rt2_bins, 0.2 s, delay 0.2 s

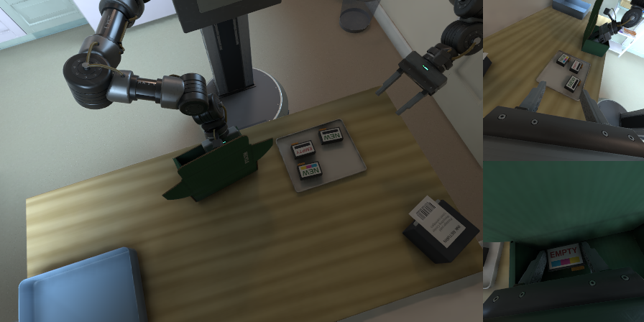R 619 -162 33, 64 10 -77, 16 -99 0, 67. L 630 293 169, 21 -79 -57, -97 -25 0, 66. Base. Camera 945 -166 872, -38 4 -92, 31 95 -9

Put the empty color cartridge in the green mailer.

0 128 128 128 128 128 128 65 128 128 128 128 128 128 103 128 128 128
